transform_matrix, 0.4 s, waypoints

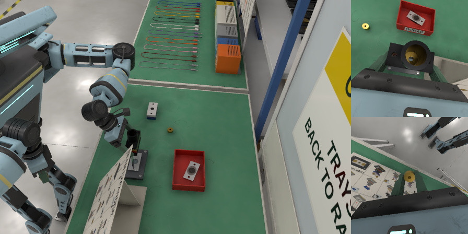R 329 -154 226, 0 0 -100, -81 59 0, 27. L 505 130 143, 59 15 -79, 24 -97 0, 92. Base. Camera 878 -524 1041, -21 68 -71, 94 33 4
right matrix: -0.587 -0.810 0.001 0.329 -0.810 0.587 -0.005 -0.154 0.003 -0.004 -1.000 0.226; gripper: 0.027
left matrix: 0.767 0.244 0.593 0.505 0.194 -0.970 0.148 0.130 0.612 0.001 -0.791 0.143; gripper: 0.092
base: 0.000 0.000 0.000

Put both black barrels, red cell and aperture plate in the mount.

right matrix: -0.588 -0.809 0.001 0.329 -0.809 0.588 -0.005 -0.153 0.004 -0.004 -1.000 0.226; gripper: 0.021
left matrix: 0.767 0.247 0.593 0.506 0.195 -0.969 0.151 0.130 0.611 0.000 -0.791 0.135; gripper: 0.080
